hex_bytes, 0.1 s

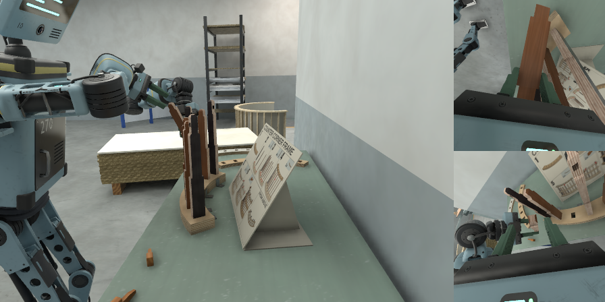R -238 109 1104, 78 55 31, -3 52 -85, 56. L -171 260 1194, 10 91 -41, 97 -18 -18, 39. Base. Camera 471, -1 27 96, 100 2 0

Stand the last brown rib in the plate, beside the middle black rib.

7ED7FE80B7F580B8197CE800800800800800800BC2800800800
